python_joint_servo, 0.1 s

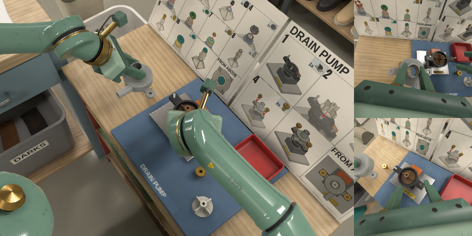R joints 104 22 -79 106 -145 91 26, 588 15 156, 51 32 -80, 52 -85 -1, 55. L joints 110 57 -81 115 -127 82 13, 598 203 184, 55 -26 -79, -43 -90 1, 30. Torso joints 180. Base. Camera 255 -184 831, 40 30 -87, 62 -78 2
right.servo_j([1.823, 0.380, -1.387, 1.841, -2.534, 1.594, 0.453])
right.gripper.move(0.055)
left.servo_j([1.923, 0.990, -1.410, 2.015, -2.224, 1.431, 0.225])
left.gripper.move(0.030)
torso.move(0.180)
base.move(0.000, 0.000, 0.000)

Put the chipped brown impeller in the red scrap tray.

right.servo_j([1.810, 0.304, -1.399, 1.768, -2.579, 1.572, 0.487])
left.servo_j([1.913, 1.072, -1.396, 2.022, -2.178, 1.417, 0.151])
left.gripper.move(0.021)
